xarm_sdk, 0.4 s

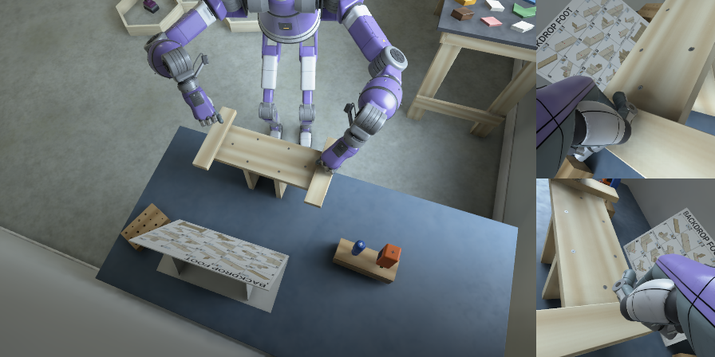R 554 -198 241, 0 -1 -100, 82 57 -1, 0, tips 41 82 86, 20 43 64, 6 39 63, -10 38 59. L 661 200 180, 0 0 -100, -64 77 0, 0, tips 38 -81 84, 20 -43 64, 5 -40 64, -10 -38 59. Base. Camera 1165 132 1194, -40 -11 -91, -11 99 -8
right.set_servo_cartesian([554.3, -198.3, 240.5, -179.7, 0.1, 125.0])
right.set_gripper_position(0)
right.move_thumb(40.5, 82.0, 86.3)
right.move_index(20.2, 43.5, 63.6)
right.move_middle(5.7, 39.0, 62.9)
right.move_ring(-10.4, 38.0, 58.7)
left.set_servo_cartesian([661.4, 199.7, 180.3, -180.0, 0.3, -140.0])
left.set_gripper_position(0)
left.move_thumb(38.0, -81.3, 84.3)
left.move_index(20.4, -43.0, 63.6)
left.move_middle(4.9, -40.4, 63.7)
left.move_ring(-10.1, -37.7, 59.0)
base.move(0.0, 0.0, 0.0)

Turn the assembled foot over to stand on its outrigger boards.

right.set_servo_cartesian([554.3, -198.2, 244.5, -179.7, 0.1, 125.0])
right.move_thumb(39.1, 83.1, 85.4)
right.move_index(20.4, 42.1, 63.8)
right.move_middle(5.9, 39.8, 63.4)
right.move_ring(-10.4, 38.0, 58.6)
left.set_servo_cartesian([661.4, 199.7, 192.1, -180.0, 0.3, -140.0])
left.move_thumb(36.4, -83.1, 82.9)
left.move_index(20.6, -42.3, 63.7)
left.move_middle(5.0, -40.4, 63.6)
left.move_ring(-10.0, -37.8, 59.1)
base.move(0.1, 0.0, 0.0)
